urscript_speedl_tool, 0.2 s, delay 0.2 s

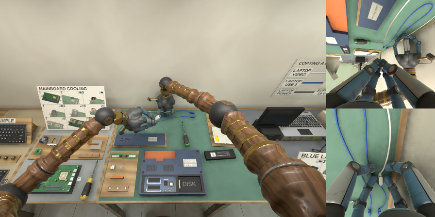R 17 840 744, -1 100 10, 68 -7 73, 34, tips 0 -27 179, 29 1 180, 0 27 179, -28 -2 179. L -56 674 524, 68 62 39, -73 49 48, 0, tips 0 8 183, 11 0 184, 2 -10 184, -13 2 185. Base. Camera 863, 0 73 68, 100 0 0

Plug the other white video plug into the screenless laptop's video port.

speedl(in_tool([-0.001, 0.004, 0.003, 0.00, 0.00, 0.00]), a=5) # right
rq_move(211) # right
set_thumb([0.000, 0.000, 0.000]) # right
set_index([0.000, 0.000, 0.000]) # right
set_middle([0.000, 0.000, 0.000]) # right
set_ring([0.000, 0.010, -0.001]) # right
speedl(in_tool([0.000, 0.000, 0.000, 0.00, 0.00, 0.00]), a=5) # left
rq_move(255) # left
set_thumb([0.000, 0.000, 0.000]) # left
set_index([0.000, 0.000, 0.000]) # left
set_middle([0.000, 0.000, 0.000]) # left
set_ring([0.000, 0.000, 0.000]) # left
set_base([0.000, 0.000, 0.00])
